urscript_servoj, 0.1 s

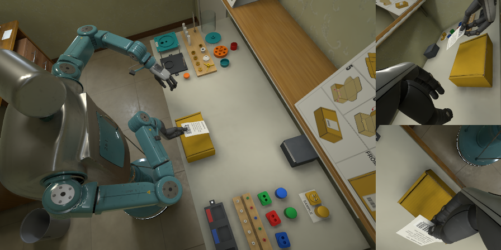R joints 65 13 -84 119 27 -108 -88, 438 -20 184, 95 0 -30, -30 0 -95, 0, tips 15 39 124, 21 48 125, 4 52 124. L joints 54 75 -57 126 74 -46 5, 428 240 197, 9 -8 -99, -71 69 -12, 31, tips 15 -24 124, 21 -69 126, 4 -70 125. Torso joints 342. Base. Camera 442 -428 993, 2 47 -88, 95 -28 -13
servoj([1.1374, 0.2221, -1.4583, 2.0832, 0.4661, -1.8771, -1.5411]) # right
rq_move(255) # right
set_thumb([0.015, 0.039, 0.124]) # right
set_index([0.021, 0.048, 0.125]) # right
set_middle([0.004, 0.052, 0.124]) # right
servoj([0.9407, 1.3115, -0.9929, 2.1979, 1.2911, -0.7983, 0.0882]) # left
rq_move(173) # left
set_thumb([0.015, -0.024, 0.124]) # left
set_index([0.021, -0.069, 0.126]) # left
set_middle([0.004, -0.070, 0.125]) # left
set_torso([0.342])
set_base([0.000, 0.000, 0.0000])

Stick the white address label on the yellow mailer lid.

servoj([1.0807, 0.2317, -1.5455, 2.0598, 0.3687, -1.8190, -1.5020]) # right
set_thumb([0.016, 0.058, 0.116]) # right
set_index([0.020, 0.040, 0.121]) # right
set_middle([0.004, 0.048, 0.122]) # right
servoj([1.0160, 1.0679, -1.0208, 2.0604, 1.3145, -0.9387, -0.0543]) # left
set_index([0.021, -0.070, 0.126]) # left
set_base([0.000, 0.000, 0.0003])
